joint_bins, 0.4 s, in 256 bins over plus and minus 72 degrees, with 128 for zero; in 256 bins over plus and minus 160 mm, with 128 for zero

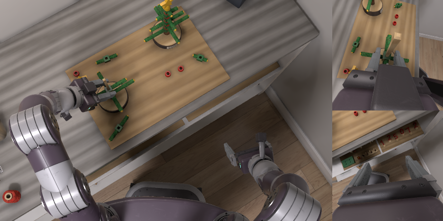R joints 30 -10 44 136 118 31 14, 332 -228 971, 56 21 -80, 35 -94 0, 94. L joints 26 37 12 110 -99 -48 28, 486 215 956, 43 -61 -67, -81 -58 0, 38. Torso joints 721. Base. Camera 148 8 2163, 22 1 -97, 7 -100 1

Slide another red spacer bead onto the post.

128 128 128 128 128 128 128 255 142 126 122 126 107 119 139 104 128 128 128 128
